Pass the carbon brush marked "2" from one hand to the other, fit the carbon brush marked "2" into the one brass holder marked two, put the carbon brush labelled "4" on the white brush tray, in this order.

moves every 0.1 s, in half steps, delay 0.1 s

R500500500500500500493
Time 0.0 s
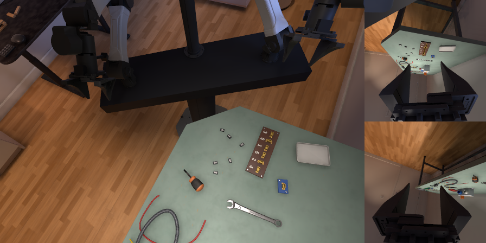C565 R401635339483566427598517493075 L564635352472577442596517477075

R508500486500496500500 L497502495501498502500
R520498464500488500494 L494506487501494506496
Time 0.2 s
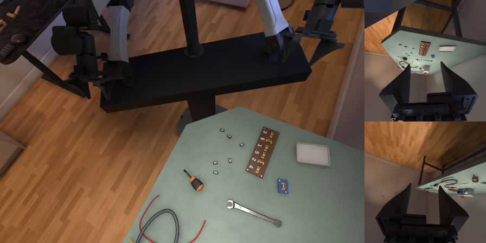C565 R402635337485566427598517495062 L564635352472577442596518478071

R535500434502478499500 L490510476502490511500
R547502408502468499493 L486514469503488517497
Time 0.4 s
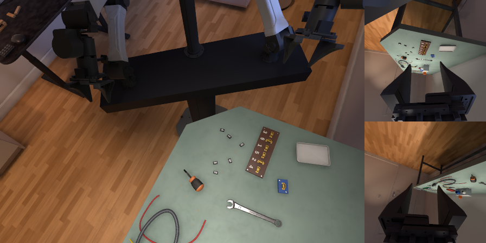C565 R405635332489567427599517501062 L563636350472576442596521481071

R561506400501462497500 L481514460504486521500
R575508403501458497493 L475514452503482524496
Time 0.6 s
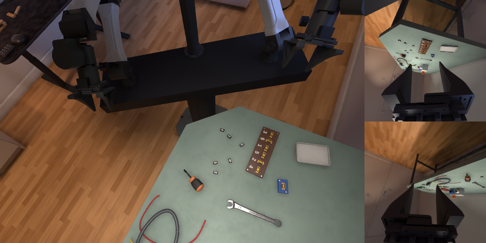C565 R411636322499567426598516513055 L562637346469575441595528485068

R589518415503458498500 L472516447504480526500
R600528425505458497494 L474520446506480529497
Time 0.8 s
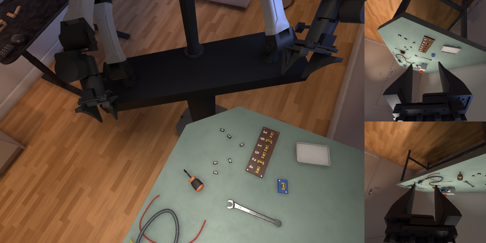C565 R419637313510567427595515527048 L559638341467572440593536491064

R604534439503456498500 L475520447508480528500
R606534447502456499493 L473518448508480528496
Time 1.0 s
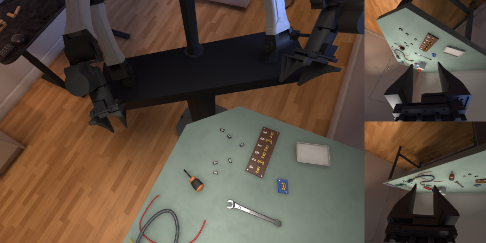C565 R432641306524568431588514544035 L556641335463570439588547500057

R609536452503458498500 L472516449506480529500
R612540453502458496493 L472516449507482531497
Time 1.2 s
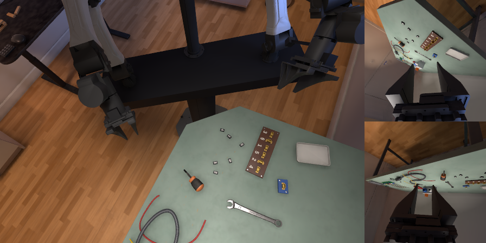C565 R443645301534569436582513556028 L553642329461567437583555507054

R611542456501458497500 L472516449509484530500
R610544461501458497495 L472516449510484529496
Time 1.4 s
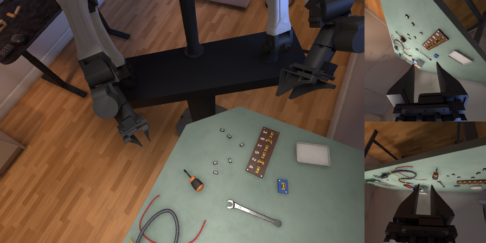C565 R451648297541568440575512565028 L552643326458565437578561512054

R609542464503458498500 L474514450510484529500
R610540466503458498500 L476514449510484531497
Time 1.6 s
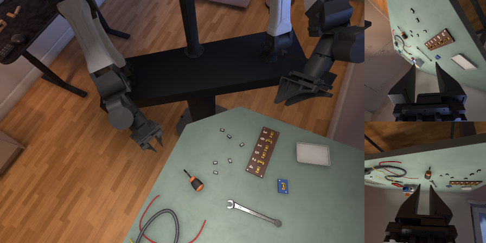C565 R461652294550568446565511575023 L549644321455563437571568518050

R611542463501458497500 L476512449511486530500
R608544462501458497500 L476510449511488530497
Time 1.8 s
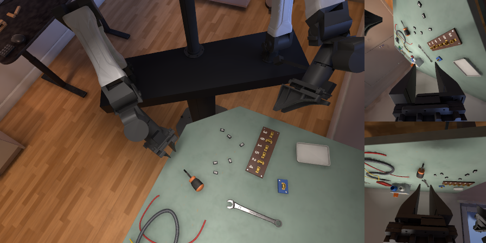C565 R472656290558567454554510583023 L547645315452561436562574524047

R604546460502458496500 L474510450510488529500
R599544463503460498500 L477510451509488527500
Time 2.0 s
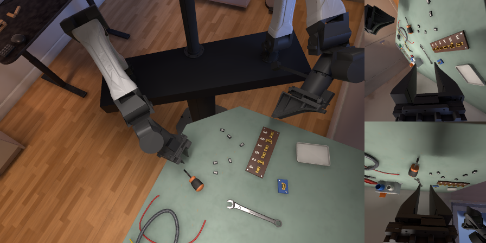C565 R483660286565566463542510590023 L545647311449558437554579530044

R586546471502466499500 L477510455510490524500
R569548479502476499500 L482510462510492520497
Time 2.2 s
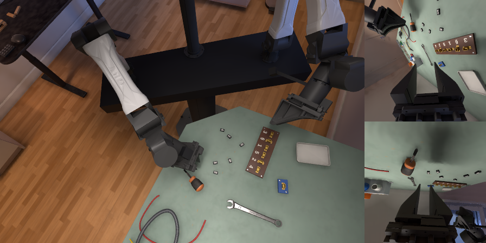C565 R493665281570565472529510595023 L542648305446556437544583535041

R545550489503486501500 L484508470508496516500
R525548494 L488506477506498513500
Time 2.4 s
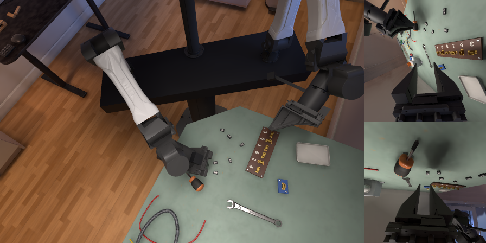C565 R497670280571566475526509596023 L541649303444555438539584538041

R512536500503500501500 L491506482503498510500
R507518500 L492504484502496508500
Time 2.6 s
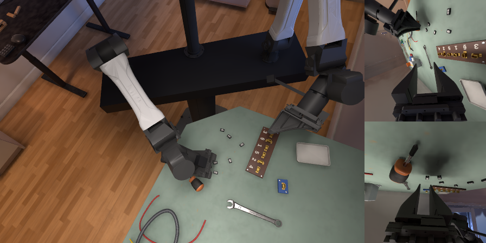C565 R498672280571566475526508596023 L540650301443554438536584540041

R503506501500500500500 L492502486501498506500
R501506502
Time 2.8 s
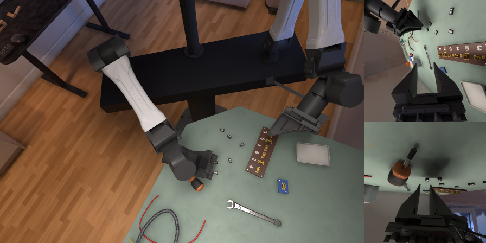C565 R498672280571566475526508596023 L540650300443553438535585540041

hold
R501506502
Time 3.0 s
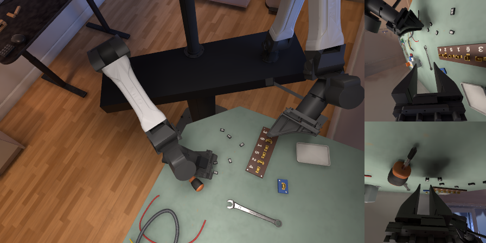C565 R498673280571566475526508596023 L540650300443553438534585541041

L499498498
R507510503499498498500
R515516505498496497500
R519522505498496497500
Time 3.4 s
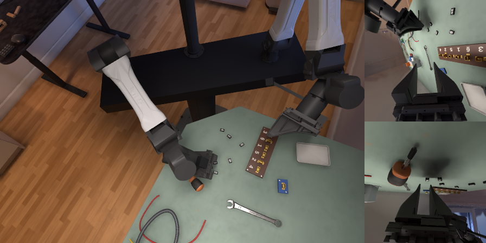C565 R499673280572565475526509596023 L540650300443553438534585541041

R519522505498496497500
R514522503
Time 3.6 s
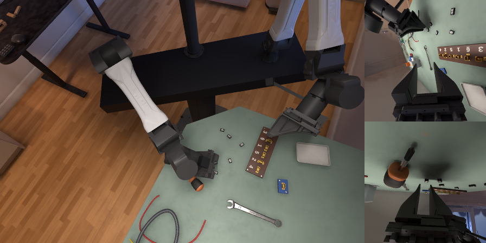C565 R501675280573564475524510596023 L540650300443553438535585541041

R508520502499498498500
R504516502
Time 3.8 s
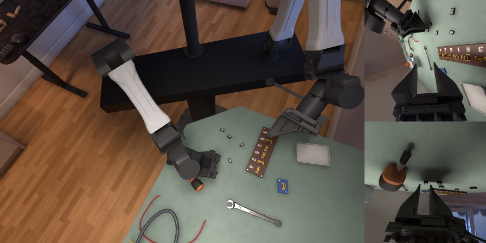C565 R502677280574563475524510597023 L540650300443553438535585541041

R502512503
hold
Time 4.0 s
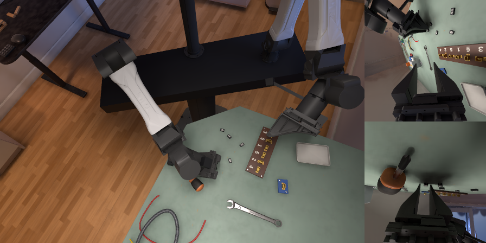C565 R502677280574563475524511597023 L540650300443553438535585541041

hold
R503506505501500502496
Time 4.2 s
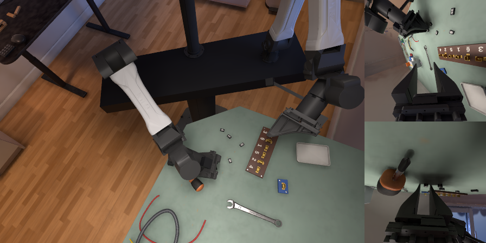C565 R502677280574563475524511596023 L540650300443553438535585541041

hold
R500508504503500501496
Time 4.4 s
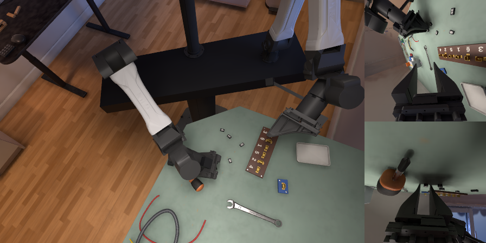C565 R502677280573563475524511596019 L540650300443553438535585541041

hold
R503506505500498500496
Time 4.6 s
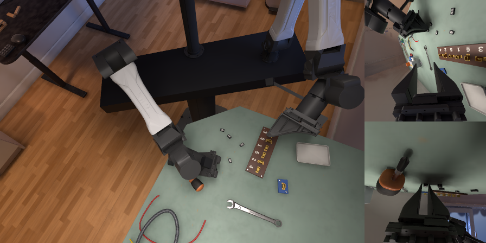C565 R502677280573563475524510596015 L540650300443553438535585541041

hold
R500508504501498502497
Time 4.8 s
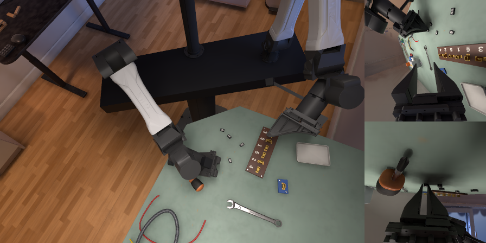C565 R502677280574563475524511596011 L540650300443553438535585541041

hold
R500506504503500501500 L499498498501500502496
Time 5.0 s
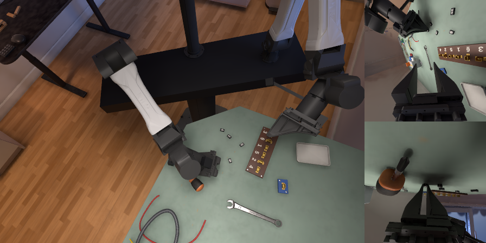C565 R502677280574563475524511597009 L540650300443553438535585541041

R502488503 L495500489500500504500
R506462506500498500497 L486504478502500508496
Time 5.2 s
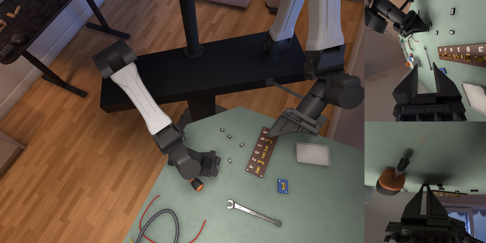C565 R502677280574563475524510596009 L540650300442553438534585541037

R515440505507492496500 L482510459507496512500
R530428507520482490500 L475512443510494517496
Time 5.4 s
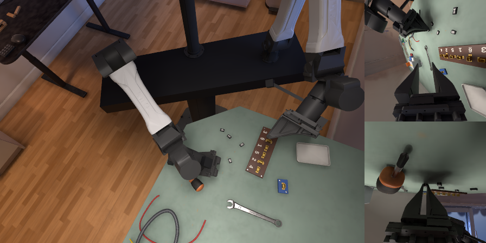C565 R502674281573563476524509597009 L539651297441552438531585542033

R549426512532472483500 L468516435511494519500
R559434513541468480500 L462522434511494519496
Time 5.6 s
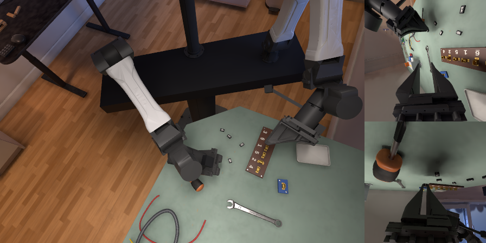C565 R507665282579561491514497599009 L535652290439551439523585547029

R555448513544470480500 L458522451508496514500
R548462513541474482500 L456520473505498509496
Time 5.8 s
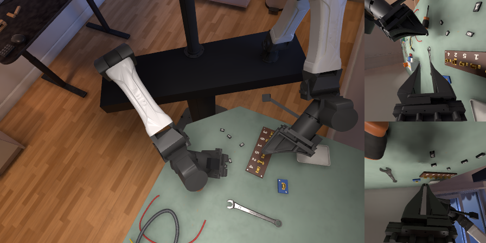C565 R512659283583556504505486599009 L532654285437549440519585550025

R534474514534480486500 L459514490
R522482513527486491500 L466510495501498502497
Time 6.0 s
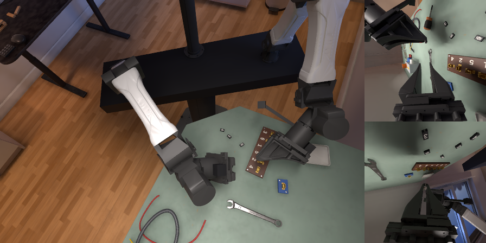C565 R517655284585549518495474596009 L528656284437549440517584551021

R510490508517492494500 L477508497
L488508500502500499500
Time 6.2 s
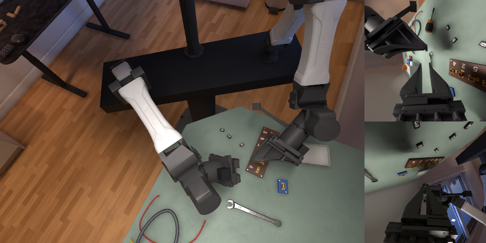C565 R519653285586545525490467594009 L525656283437548440516585551018

R499500503504498500500 L496508500
hold
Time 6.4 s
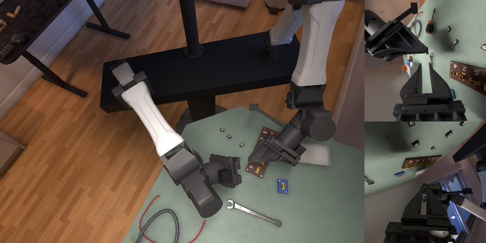C565 R519654286586544527489464593009 L524656283437549440516584551018

hold
hold
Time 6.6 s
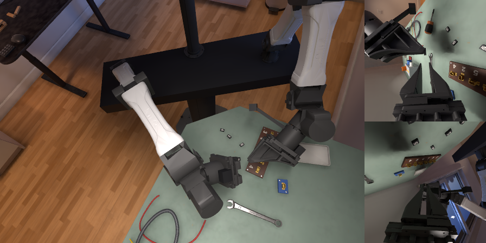C565 R519653286586544527489464593009 L524657283437549440516584551018

L496502500
L489502505498500501500
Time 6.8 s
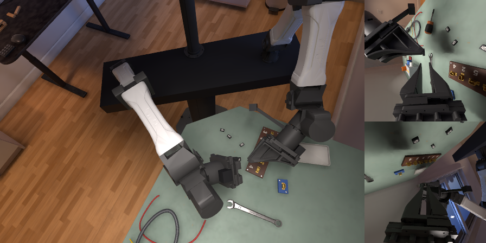C565 R519653286586544527489464593009 L524657283437549440516584551018

L483504510499500503500
L481510511
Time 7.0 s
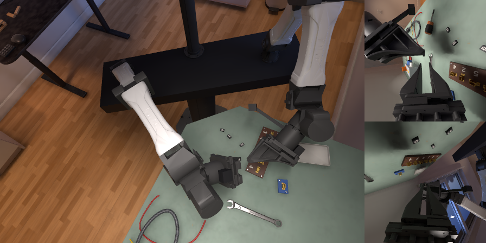C565 R519653286586544527489464593009 L523657284436548440516585551018

L482512509501498502500
L483508503
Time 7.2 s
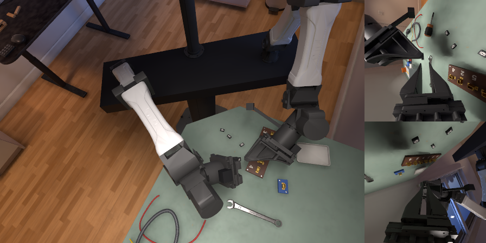C565 R519653286586544527489464593009 L521658285436548440515584551018

L487506501
L490504499
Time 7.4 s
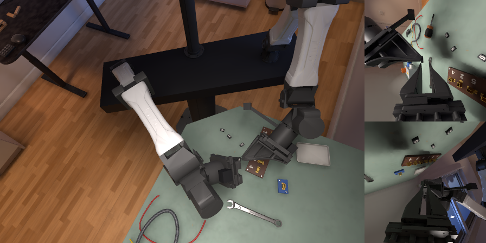C565 R519653286586544527489464593009 L520658285437548439515585551018

R499500498
L494504501
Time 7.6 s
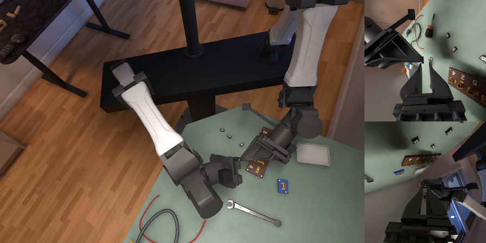C565 R519653286586544527489464593009 L519658285436548439515585551018

hold
hold
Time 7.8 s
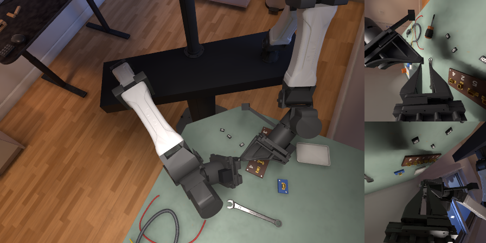C565 R519653286586544527489464593009 L519658285436548439515585551018

hold
L496502498
L495500496
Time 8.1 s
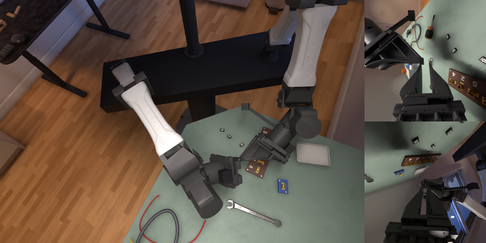C565 R519653286586544527489464593009 L519658285436548439515585551018

L496498493
L496498493
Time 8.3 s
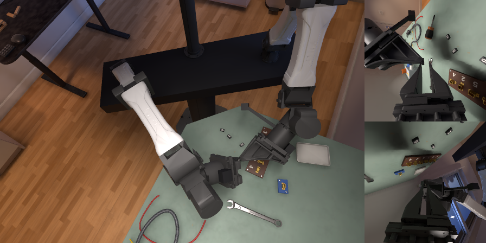C565 R519653286586544527489464593009 L519658285436548440515584551018

L496498493
L498500497
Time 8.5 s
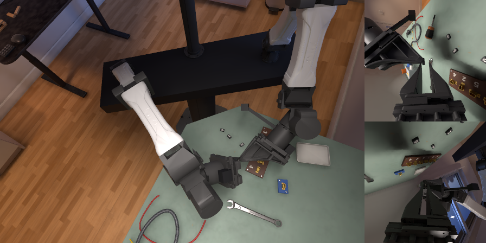C565 R519653286586544527489464593009 L518658284436548439515585551018

hold
hold
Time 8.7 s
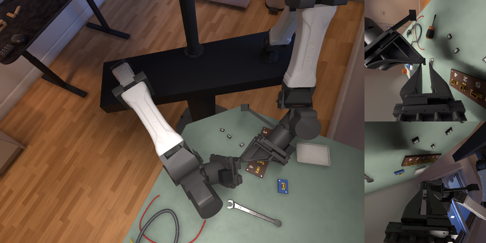C565 R519653286586544527489464593009 L518657284436548439515585551018

L501500497
L503498493
hold
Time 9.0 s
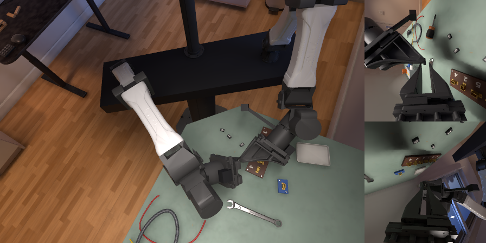C565 R519653286586544527489464593009 L519657283436548439515585551018

L499500498
hold
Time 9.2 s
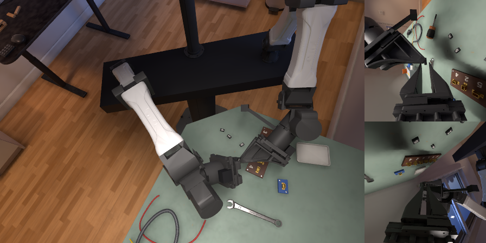C565 R519653286586544527489464593009 L519657283436548439515585551018

hold
L500502500501500502495
hold
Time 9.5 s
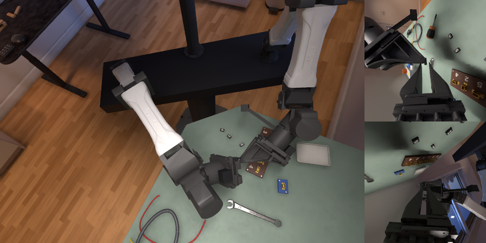C565 R519653286586544527489464593009 L519657283436547439514585551013

L500502500500500500496
hold
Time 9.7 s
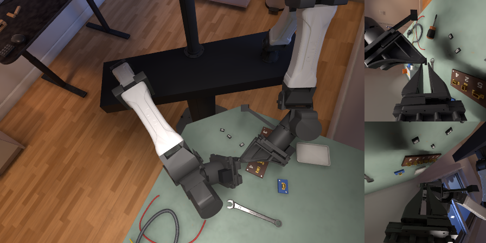C565 R519653286586544527489464593009 L518657283436548440514585551008

L503502498500500500497
L502502499
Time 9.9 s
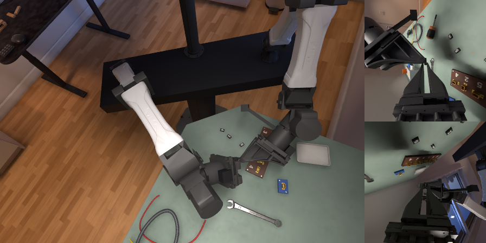C565 R519653286586544527489464593009 L519657283436548440515585551005

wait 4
R499500498500500500513
hold
